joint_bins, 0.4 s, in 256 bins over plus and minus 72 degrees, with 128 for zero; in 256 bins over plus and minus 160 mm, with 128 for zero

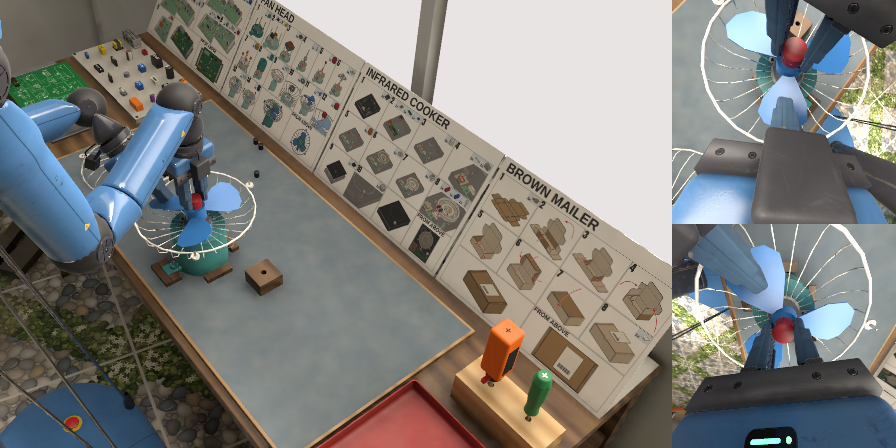R joints -31 10 95 0 -105 111, 434 1 181, 0 0 -100, 98 19 0, 29. L joints -7 -17 110 33 -71 -58, 400 64 161, 32 -55 -77, -87 -49 0, 0. Torso joints 824. Base. Camera -18 -973 1131, 46 55 -70, 78 -62 3

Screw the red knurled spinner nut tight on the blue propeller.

128 127 129 128 129 196 118 128 128 128 128 128 128 1 128 128 128 128
